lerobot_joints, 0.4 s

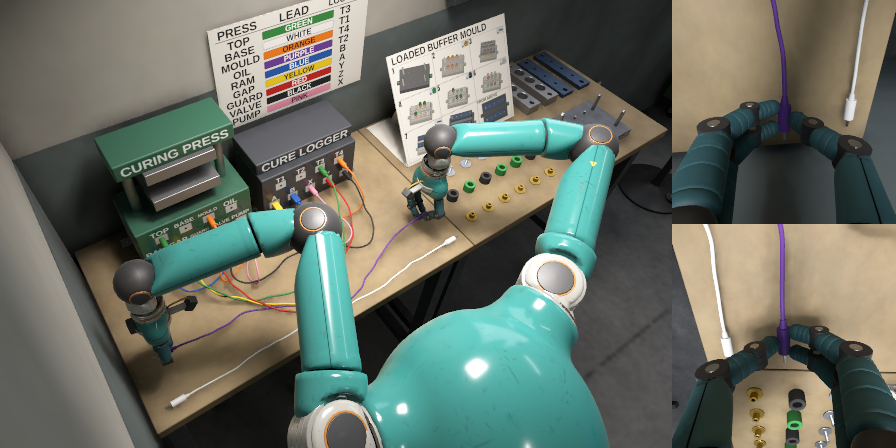R joints 122 91 -88 120 102 -83 49, 454 -286 56, 0 -2 -100, 100 9 0, 7, tips 0 -12 144, 12 12 145, -12 12 146. L joints 143 -2 115 113 76 80 94, 455 374 57, -2 3 -100, -99 13 2, 7, tips 0 13 145, 12 -12 146, -12 -11 146. Torso joints 343. Base. Camera -78 385 1025, 50 -38 -78, -56 -83 5
{"right_j1.pos": 122.2, "right_j2.pos": 91.2, "right_j3.pos": -87.5, "right_j4.pos": 119.6, "right_j5.pos": 101.5, "right_j6.pos": -83.2, "right_j7.pos": 48.9, "right_grip.pos": 6, "right_thumb_x.pos": 0.0, "right_thumb_y.pos": -12.4, "right_thumb_z.pos": 143.9, "right_index_x.pos": 11.5, "right_index_y.pos": 12.3, "right_index_z.pos": 145.3, "right_middle_x.pos": -11.5, "right_middle_y.pos": 11.9, "right_middle_z.pos": 145.8, "left_j1.pos": 142.8, "left_j2.pos": -1.8, "left_j3.pos": 115.3, "left_j4.pos": 113.3, "left_j5.pos": 76.5, "left_j6.pos": 79.7, "left_j7.pos": 94.4, "left_grip.pos": 6, "left_thumb_x.pos": 0.0, "left_thumb_y.pos": 12.6, "left_thumb_z.pos": 144.6, "left_index_x.pos": 11.5, "left_index_y.pos": -11.9, "left_index_z.pos": 145.8, "left_middle_x.pos": -11.5, "left_middle_y.pos": -11.1, "left_middle_z.pos": 146.2, "t1.pos": 342.5, "forward.pos": 0.0, "left.pos": 0.0, "turn_left.pos": 0.0}

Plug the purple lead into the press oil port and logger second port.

{"right_j1.pos": 125.1, "right_j2.pos": 81.3, "right_j3.pos": -84.3, "right_j4.pos": 111.2, "right_j5.pos": 103.6, "right_j6.pos": -87.7, "right_j7.pos": 34.0, "right_grip.pos": 0, "right_thumb_x.pos": 0.0, "right_thumb_y.pos": -5.2, "right_thumb_z.pos": 141.2, "right_index_x.pos": 11.5, "right_index_y.pos": 6.4, "right_index_z.pos": 143.2, "right_middle_x.pos": -11.5, "right_middle_y.pos": 5.3, "right_middle_z.pos": 143.5, "left_j1.pos": 147.5, "left_j2.pos": -7.3, "left_j3.pos": 115.9, "left_j4.pos": 107.2, "left_j5.pos": 73.0, "left_j6.pos": 83.6, "left_j7.pos": 90.2, "left_grip.pos": 0, "left_thumb_x.pos": 0.0, "left_thumb_y.pos": 2.9, "left_thumb_z.pos": 140.4, "left_index_x.pos": 11.5, "left_index_y.pos": -4.8, "left_index_z.pos": 143.1, "left_middle_x.pos": -11.5, "left_middle_y.pos": -3.7, "left_middle_z.pos": 143.6, "t1.pos": 342.6, "forward.pos": 0.0, "left.pos": 0.0, "turn_left.pos": 0.0}
